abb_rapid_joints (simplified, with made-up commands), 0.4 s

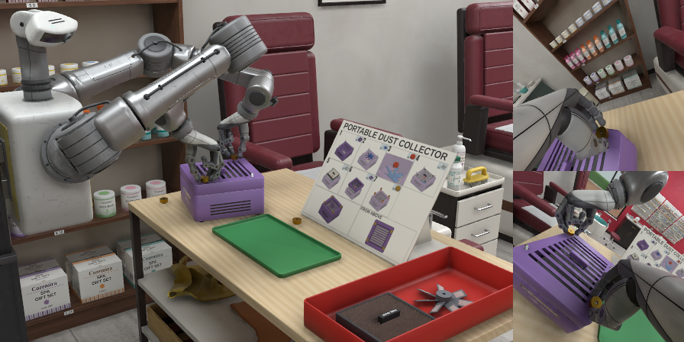R joints 116 35 -98 119 -107 77 -59, 480 8 135, 0 1 -100, 99 -16 0, 19, tips 16 33 134, 25 67 135, 7 69 135, -11 44 69. L joints 106 31 -112 59 -72 105 -29, 664 147 138, 1 0 -100, 38 -92 0, 21, tips 15 -31 134, 26 -67 135, 6 -68 135, -11 -45 61. Torso joints 646. Base. Camera -277 -1427 669, 52 80 -31, 84 -55 -1
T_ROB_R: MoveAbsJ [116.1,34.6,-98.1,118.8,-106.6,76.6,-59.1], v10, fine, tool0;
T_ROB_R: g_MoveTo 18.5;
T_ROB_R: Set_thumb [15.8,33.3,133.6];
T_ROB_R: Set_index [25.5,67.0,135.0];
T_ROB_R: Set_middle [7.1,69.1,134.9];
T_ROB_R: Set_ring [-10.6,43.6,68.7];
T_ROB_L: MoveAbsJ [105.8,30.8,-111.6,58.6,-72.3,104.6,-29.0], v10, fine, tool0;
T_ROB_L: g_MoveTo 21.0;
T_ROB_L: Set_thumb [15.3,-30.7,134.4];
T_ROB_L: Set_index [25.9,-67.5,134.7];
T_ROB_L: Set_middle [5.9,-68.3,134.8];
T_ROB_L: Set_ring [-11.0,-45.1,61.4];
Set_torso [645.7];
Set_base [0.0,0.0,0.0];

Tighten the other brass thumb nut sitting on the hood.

T_ROB_R: MoveAbsJ [115.3,23.8,-99.6,100.4,-83.4,95.6,-25.6], v200, fine, tool0;
T_ROB_R: g_MoveTo 3.3;
T_ROB_R: Set_thumb [15.7,44.0,130.6];
T_ROB_R: Set_index [24.5,62.9,133.8];
T_ROB_R: Set_middle [6.1,64.4,133.4];
T_ROB_R: Set_ring [-10.6,43.7,64.0];
T_ROB_L: MoveAbsJ [97.3,28.8,-108.0,38.3,-51.7,115.0,8.5], v300, fine, tool0;
T_ROB_L: g_MoveTo 26.6;
T_ROB_L: Set_thumb [15.3,-28.8,133.2];
T_ROB_L: Set_index [25.9,-71.6,134.7];
T_ROB_L: Set_middle [5.9,-72.7,134.8];
T_ROB_L: Set_ring [-11.1,-45.7,61.2];
